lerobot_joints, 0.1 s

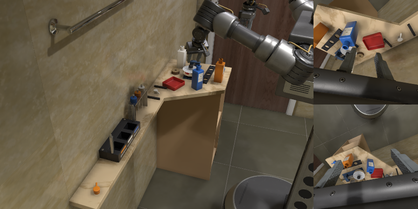R joints 130 24 -89 130 -77 39 -159, 361 -139 1194, 0 0 -100, 0 100 0, 110. L joints 111 1 -118 87 -45 7 133, 595 -50 1037, 27 -30 -92, 74 67 0, 42. Torso joints 768. Base. Camera 34 1372 1743, 40 -73 -55, -87 -48 0
{"right_j1.pos": 130.0, "right_j2.pos": 24.2, "right_j3.pos": -89.4, "right_j4.pos": 130.4, "right_j5.pos": -77.2, "right_j6.pos": 38.5, "right_j7.pos": -159.2, "right_grip.pos": 100, "left_j1.pos": 111.4, "left_j2.pos": 0.8, "left_j3.pos": -117.6, "left_j4.pos": 87.2, "left_j5.pos": -45.4, "left_j6.pos": 6.9, "left_j7.pos": 133.4, "left_grip.pos": 38, "t1.pos": 767.9, "forward.pos": 0.0, "left.pos": 0.0, "turn_left.pos": 0.0}

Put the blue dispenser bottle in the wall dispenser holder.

{"right_j1.pos": 130.0, "right_j2.pos": 24.2, "right_j3.pos": -89.4, "right_j4.pos": 130.4, "right_j5.pos": -77.2, "right_j6.pos": 38.5, "right_j7.pos": -159.2, "right_grip.pos": 100, "left_j1.pos": 106.5, "left_j2.pos": -4.5, "left_j3.pos": -118.4, "left_j4.pos": 80.0, "left_j5.pos": -37.9, "left_j6.pos": 6.2, "left_j7.pos": 124.2, "left_grip.pos": 38, "t1.pos": 767.6, "forward.pos": 0.0, "left.pos": 0.0, "turn_left.pos": 0.0}
